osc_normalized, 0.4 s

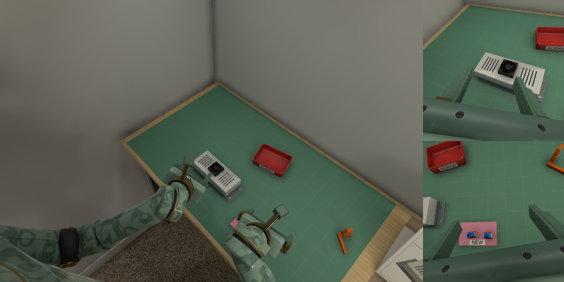R 463 -251 116, 63 -12 -77, -17 -99 1, 110. L 522 6 133, 82 13 -55, -4 -96 -29, 67. Base. Camera 156 -261 832, 54 32 -78, 47 -88 -3

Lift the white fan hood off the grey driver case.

[0.000, 0.000, 0.000, 0.000, 0.000, 0.000, -1.00, -0.014, -0.201, -0.109, -0.383, 0.378, -0.127, -0.22, 0.000, 0.000, 0.000]
